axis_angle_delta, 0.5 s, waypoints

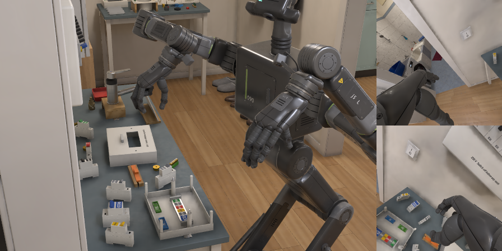R 430 -76 352, 0 0 -100, 98 -18 0, 46, tips 15 16 124, 24 75 125, 6 78 125, -10 40 66, -21 39 60. L 410 444 446, 0 0 -100, -100 0 0, 96, tips 15 12 123, 21 -106 124, 4 -106 125, -13 -107 122, -28 -104 102. Base. Camera 1059 1171 991, -46 -76 -45, -86 52 1

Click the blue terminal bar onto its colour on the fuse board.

right position: -0.6 -14.0 -6.1; rotation: 0.00 0.00 -1.00 12.9; gripper: 2.5; thumb: 0.0 1.1 0.0; index: 0.0 -0.9 0.0; middle: 0.0 -1.2 0.0; ring: 0.0 0.0 0.0; little: 0.0 0.0 0.0
left position: 0.0 0.0 0.0
base: 0.0 0.0 0.0
